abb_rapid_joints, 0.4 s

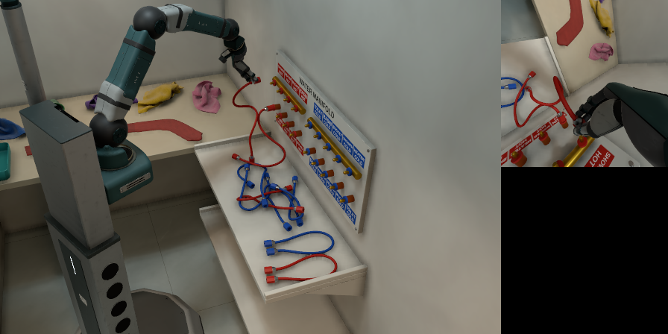R joints -3 30 85 36 -80, 692 4 1138, 32 -58 -75, 36 81 -47, 14, tips 11 31 126, 23 58 127, 3 62 129. Torso joints 718. Base. Camera -600 -1247 2046, 58 56 -59, 70 -72 0
MoveAbsJ [-3.1,30.4,85.3,36.2,-80.3], vmax, fine, tool0;
g_MoveTo 14.3;
Set_thumb [10.9,30.7,126.2];
Set_index [23.0,58.2,127.1];
Set_middle [3.4,61.8,129.2];
Set_torso [718.1];
Set_base [0.0,0.0,0.0];

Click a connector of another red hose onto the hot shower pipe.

MoveAbsJ [1.1,34.3,96.9,21.9,-82.3], vmax, fine, tool0;
g_MoveTo 0.1;
Set_thumb [12.7,55.9,118.1];
Set_index [20.6,46.4,123.0];
Set_middle [4.4,47.1,123.3];
